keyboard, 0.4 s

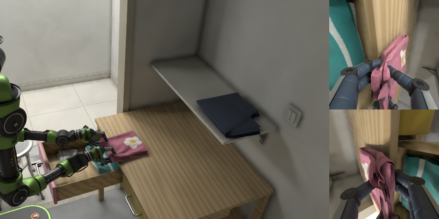R -142 1332 1405, 70 50 50, -41 86 -29, 2, tips 0 -10 144, 12 9 146, -12 9 145. L -201 1331 1516, 84 50 23, 49 -87 9, 3, tips 0 9 142, 12 -11 145, -12 -11 145. Base. Camera 2104, 6 58 81, 99 -10 0

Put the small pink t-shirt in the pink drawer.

R> a3 r7 k1 e1 j1 x2 L> a3 r9 s1 j1 x3
